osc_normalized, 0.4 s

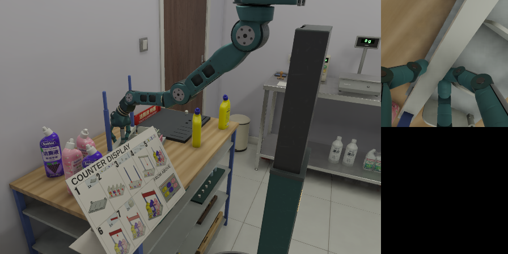R 656 7 80, 3 0 -100, -96 -29 -2, 14, tips 0 -33 152, 5 3 152, -6 4 146. Base. Camera -182 970 718, 40 -82 -41, -89 -45 2

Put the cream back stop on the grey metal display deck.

[0.000, 0.000, -0.021, 0.000, 0.000, 0.000, 1.00, 0.000, -0.098, 0.077, 0.044, 0.069, 0.075, 0.000, 0.050, 0.025, 0.000, 0.000, 0.000]
